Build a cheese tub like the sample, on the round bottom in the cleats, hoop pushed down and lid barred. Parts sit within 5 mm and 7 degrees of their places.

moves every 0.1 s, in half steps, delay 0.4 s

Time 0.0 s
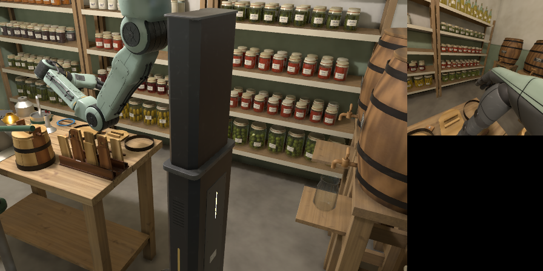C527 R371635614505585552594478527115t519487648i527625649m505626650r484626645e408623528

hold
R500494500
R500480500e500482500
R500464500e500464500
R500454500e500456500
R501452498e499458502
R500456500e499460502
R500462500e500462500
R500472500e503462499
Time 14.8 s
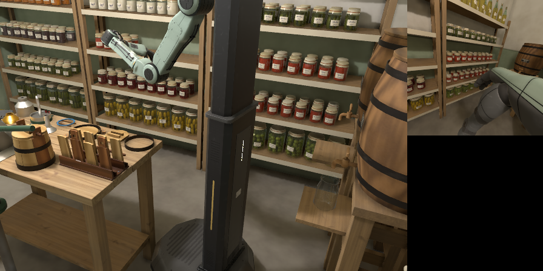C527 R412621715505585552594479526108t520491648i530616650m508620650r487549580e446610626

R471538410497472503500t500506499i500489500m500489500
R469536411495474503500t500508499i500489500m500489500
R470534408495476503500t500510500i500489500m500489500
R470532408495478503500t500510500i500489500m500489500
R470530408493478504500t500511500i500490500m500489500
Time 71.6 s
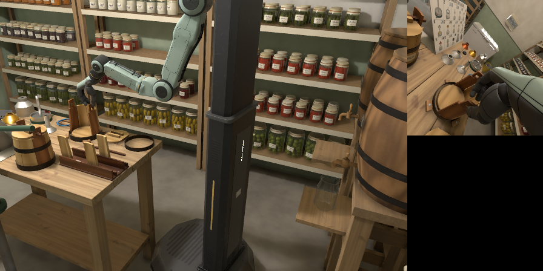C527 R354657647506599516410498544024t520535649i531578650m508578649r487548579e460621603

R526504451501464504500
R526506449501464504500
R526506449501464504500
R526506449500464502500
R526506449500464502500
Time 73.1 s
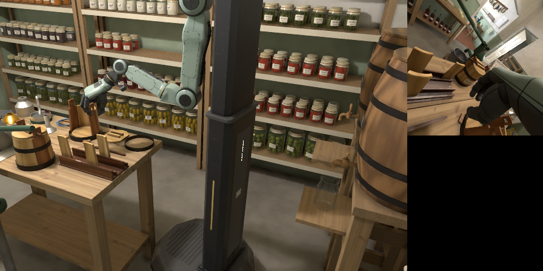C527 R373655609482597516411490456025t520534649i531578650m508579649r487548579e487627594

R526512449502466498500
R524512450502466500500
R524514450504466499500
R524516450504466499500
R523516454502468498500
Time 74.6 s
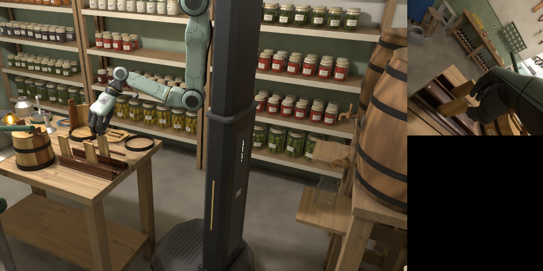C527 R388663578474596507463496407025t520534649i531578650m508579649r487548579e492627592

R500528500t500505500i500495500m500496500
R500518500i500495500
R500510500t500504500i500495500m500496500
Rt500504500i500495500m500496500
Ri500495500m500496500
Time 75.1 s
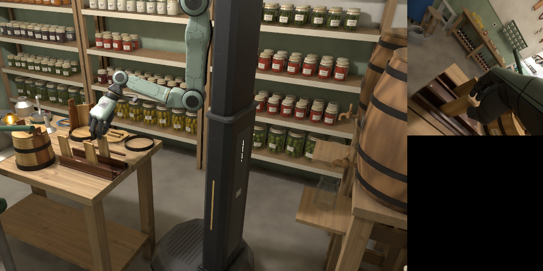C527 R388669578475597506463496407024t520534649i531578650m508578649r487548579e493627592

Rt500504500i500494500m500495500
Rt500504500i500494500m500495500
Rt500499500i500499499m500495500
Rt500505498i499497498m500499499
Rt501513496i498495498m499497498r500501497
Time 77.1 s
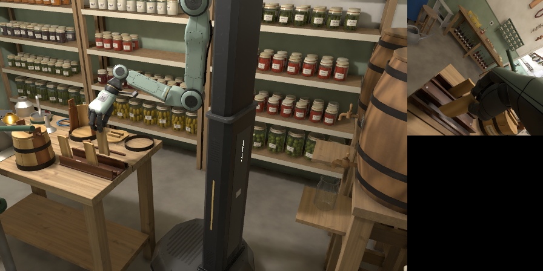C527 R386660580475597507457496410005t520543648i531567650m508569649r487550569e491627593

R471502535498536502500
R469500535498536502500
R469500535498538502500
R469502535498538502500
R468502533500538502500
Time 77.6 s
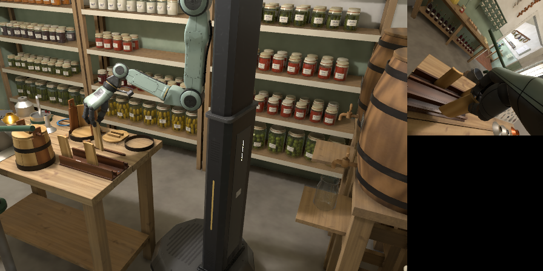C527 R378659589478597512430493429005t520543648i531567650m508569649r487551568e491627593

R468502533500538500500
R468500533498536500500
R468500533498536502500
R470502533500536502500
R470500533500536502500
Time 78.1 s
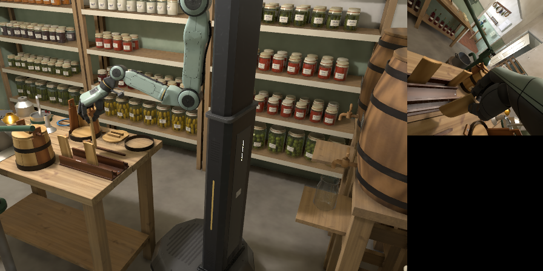C527 R370659599482597517410491458005t520543648i531567650m508569649r487551568e488627593

R470502533500536500500
R470502531500534500500
R470502531500534500500
R470500533500536500500
R472500533500536500500
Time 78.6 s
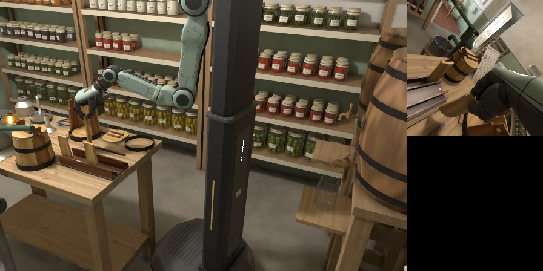C527 R362659609488597521401490492005t520543648i531567650m508569649r487551568e481626594

R472502531500536498500
R472504531500534498500
R472504533500534498500
R472502533502536498500
R472500533502536498500
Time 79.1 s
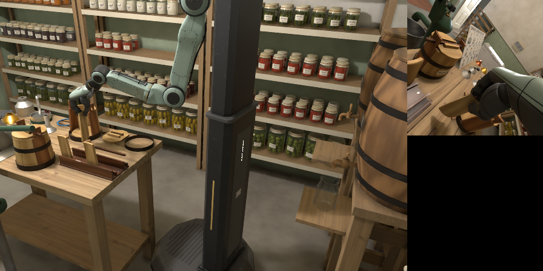C527 R354660618496597523404490526005t520543648i531567650m508569649r487551568e470625594

R474502532500536498500
R477502534500536498500
R478502533502534498500
R482502532502536498500
R484502532501536496500
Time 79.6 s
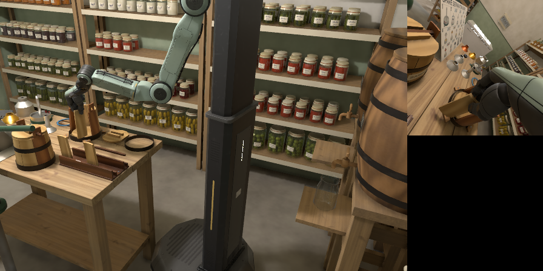C527 R346661627506597522418493557005t520543648i531567650m508569649r487551568e455620595

R486504532501534496500
R490504531499534496500
R493502526499528496500
R496500517502518498500
R500500508502510500500
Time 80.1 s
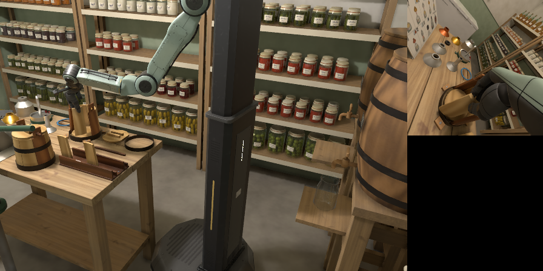C527 R341662636516597518442495581005t520543648i531567650m508569649r487551568e439612597

hold
hold
hold
R507506496502504500500
R514512491504508499500t501516495m500492496
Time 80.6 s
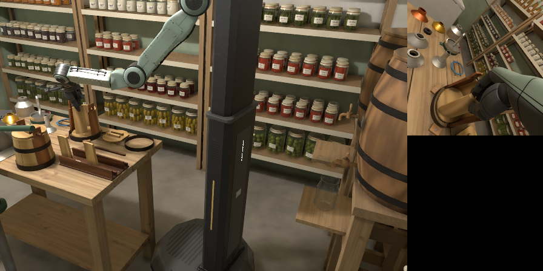C527 R340663642522597514461496592005t520543648i531567650m508569649r487551568e428604599

R518516488504510499500
R518516488504510501500
R512514491502506500500
R507510494498502498500
R503504495495498497500
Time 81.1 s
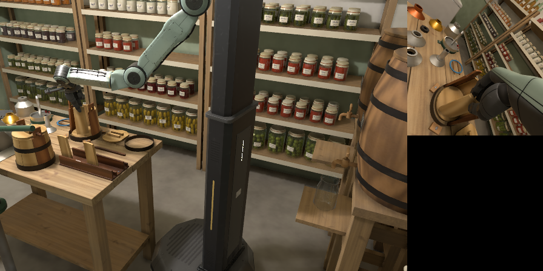C527 R341664641522596514464494593005t520543648i531566650m508569649r487551568e429605598

R503504497495496497500
R503508497498496498500
R504514499500494498500
R504516499500490498500
R504514501500488500500
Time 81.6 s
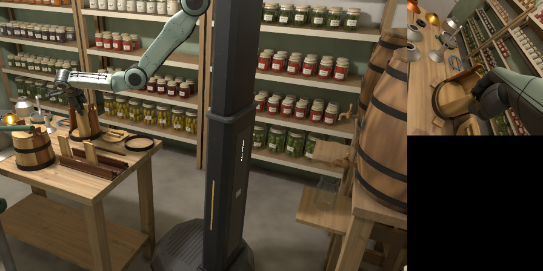C527 R344667639524596514468494595005t519543648i531566650m509568649r487551568e430605597

R504512501502492502500
R504510501502496502500
hold
R500504500
hold
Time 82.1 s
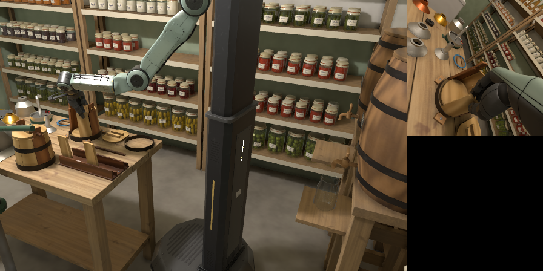C527 R345671638524596515461496592005t519543648i531566650m509568649r487551568e432607597

hold
R500500500
hold
hold
hold
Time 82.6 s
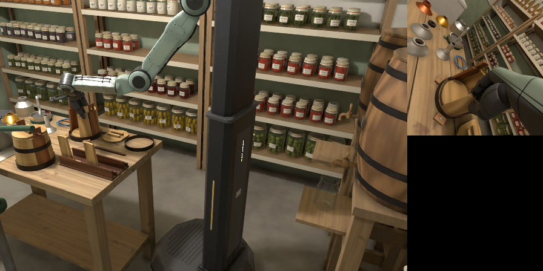C527 R345672639523596516459495591005t519543648i531566650m509568649r487551568e434608597

R500500500
Rt502517494
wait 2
Rt502516495i499492497m499493497
Rt501508498i499496499m499497499
R500504500t499500500i499500500m501500500
Rt500499500i500501500m500501500
hold
Rt501500500i500501500m500501500
Rt501499500i500502500m500502500
Rt501496500i500504500m500504500
hold
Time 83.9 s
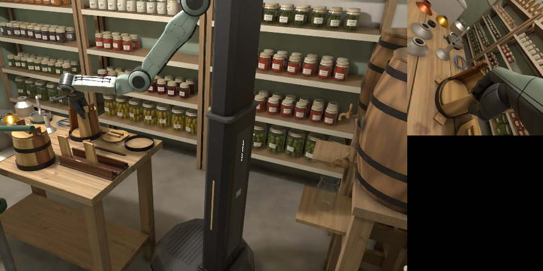C527 R345672638523596516459495591008t518541649i530567650m509569650r487551568e434608597

Rt500498500i500504500m500502500r500499503
Ri500503500r500499506
Rt500501500r500497508
Rr500498508
hold
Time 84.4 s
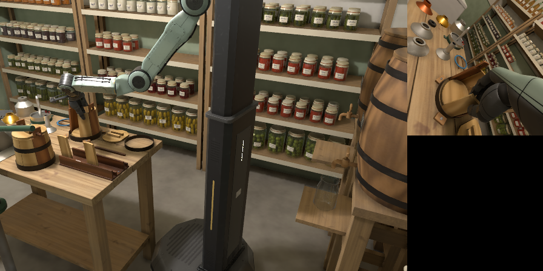C527 R345672638523596516459495591015t519538649i531571650m509573649r487551568e434608597

Rr500500503
hold
R500494500t500496500i500504500m500504500r500500501
R502484500
R500470498
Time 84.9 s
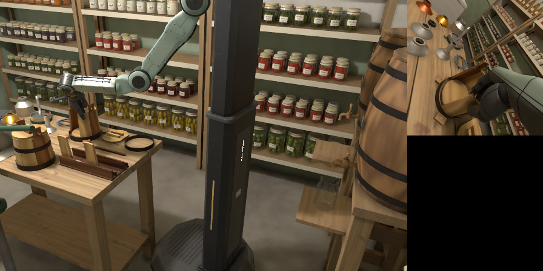C527 R345672638523596516459495591017t519538649i531574650m509574649r487548578e434608597

R497454495500502502500
R492448481499508504500
R485452460497514507500
R482466436498520509500
R487484419496526511500
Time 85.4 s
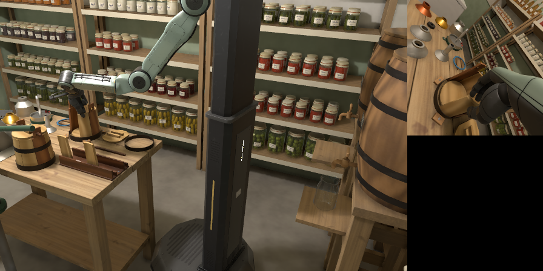C527 R345667638523596516460495591024t519534649i531578650m509578650r487548579e434609597

R495496409495530513500
R502504403494532511500
R503506401494532511500
R503504399494530511500
R501502398494530511500
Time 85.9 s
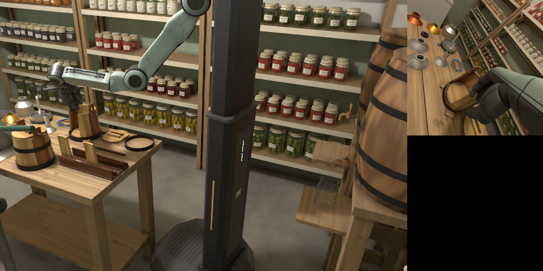C527 R342658622516598510477494597024t519534649i531578650m509578650r487548579e430606591

R495498401494530509500
R496502407496530509500
R502512414498530509500
R510520432497526505500
R513520454497518503500
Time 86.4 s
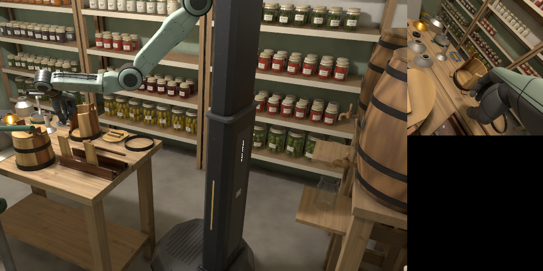C527 R342659594506600502508497600024t519534649i531578650m509578650r487548579e426601580

R509514476497510503500
hold
hold
hold
R500502500
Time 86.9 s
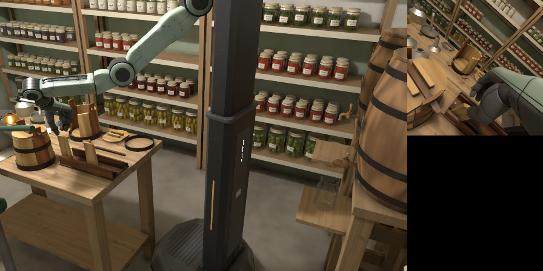C527 R343663575500600500530500595024t519534649i531578650m509578650r487548579e419593570

R500508500
R500514500
R500524502
R500530500t500503500i500497500m500499500
R500524500t500506500i500494500m500495500
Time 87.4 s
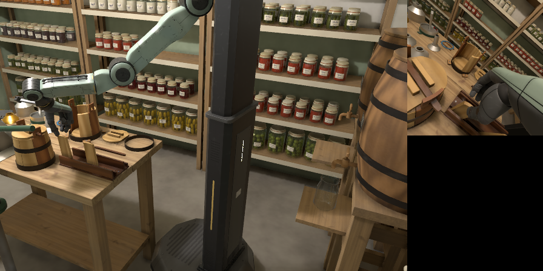C527 R343664575500600499531501595024t519534649i531578650m509578650r487548579e419593570

R500514500500500500500i500494500
R500508500t500505500i500494500m500495500
Rt500504500i500494500m500495500
Rt500504500i500494500m500495500
Rt500504500i500493499m499495500
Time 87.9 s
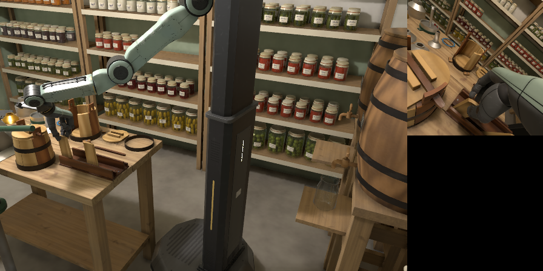C527 R343670575500600499531501595017t519538649i531574650m509575650r487548579e418591569

Rt500500499i500498499m499495500
Rt500504499i499497499m500499500
Rt501512496i498495498m500497498r500500498
Rt502519494i498492497m500495496r500500496
Rt502519494i498491497m499493496
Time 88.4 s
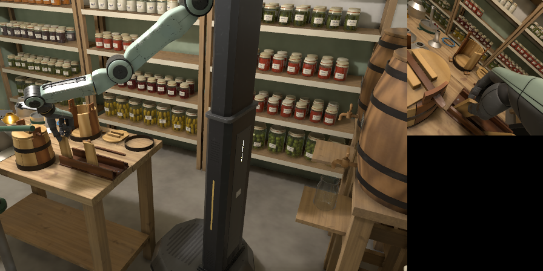C527 R343671575500600499531501595006t519542649i531566650m508568650r487548579e417590569

Rr500500496
Rr500500497
R500498500t502517494i498490496r500500497
R500492500r500501497
R500482500
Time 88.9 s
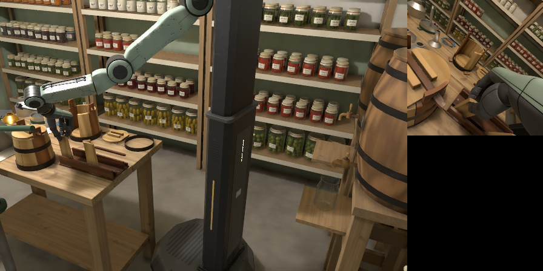C527 R343671575500600499531501595003t519544648i531566650m508567649r487548576e417590569

R500462502r500501497
R500444502500498500500
R498444509500490500500r500501497
R498454519502482500500
R496468529502474502500
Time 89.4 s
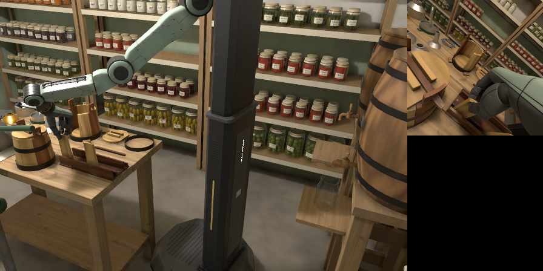C527 R343668575500600499531501595003t519544648i531566650m508567649r487549571e418591569

R495482534503466503500r500502499
R496490538505464503500
R496490538505464503500
R495490536505464503500
R493492536505464503500
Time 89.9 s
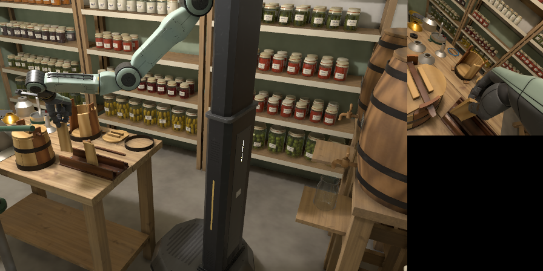C527 R342656580499600500515500599003t519544648i531566650m508568649r487550568e424598572

R491494537505464503500
R492494539505464503500
R492496539505464505500
R490498539505466505500
R488498541505466505500
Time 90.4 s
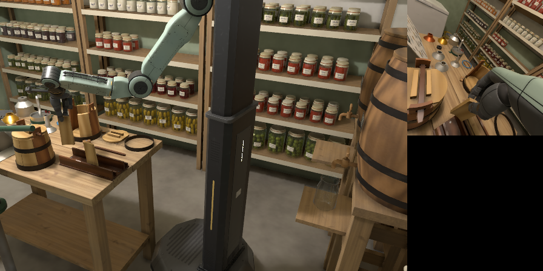C527 R341653590496600503480496598003t519544648i531566650m508568649r487552567e435608578

R487498544505464505500
R489500543505464503500
R487500546505464505500
R486502548505464505500
R486500548507464505500
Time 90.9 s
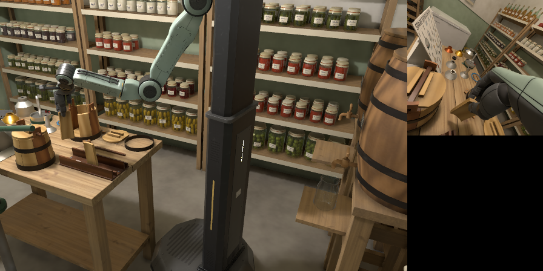C527 R337652601492599506448491585003t519544648i531566650m508568649r487552567e444615585

R488500550507464505500
R488500550505464505500
R487502546505464503500
R488502541505464503500
R488502537502464502500
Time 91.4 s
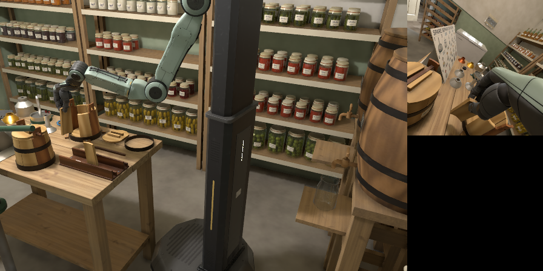C527 R333653614487599508422485561003t519545648i531566650m508568649r487552567e451618593

R489502535502464502500
R488504529502464502500
R488506521502464500500
R489508515500464498500
R492512512499464496500
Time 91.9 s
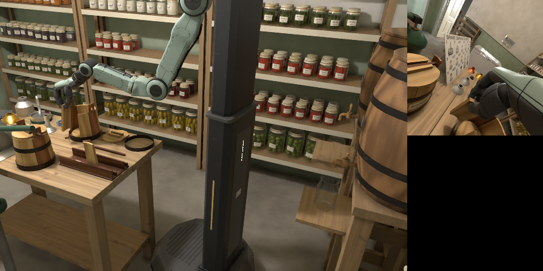C527 R330653626482598506407481531003t519545648i531566650m508568649r487552567e453619600

R495514513499462494500
R499516516498462492500
R506516529500464492500
R513518542503464493500
R520518553503466493500
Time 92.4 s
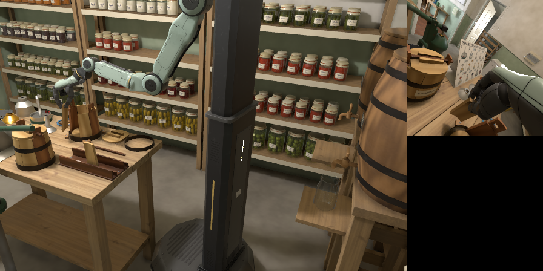C527 R327656631483599500401483497003t519545648i531566650m508568649r487552567e448615608

R524516556502468491500
R520512545503476493500
R513508530501484496500
R507504513
R501500504
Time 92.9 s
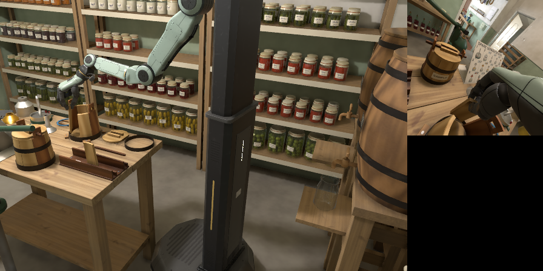C527 R330661641491600497407491463003t519545648i531566650m508568649r487552567e439608618

hold
hold
R487506499500498498500
R476514495500494498500
R472516494
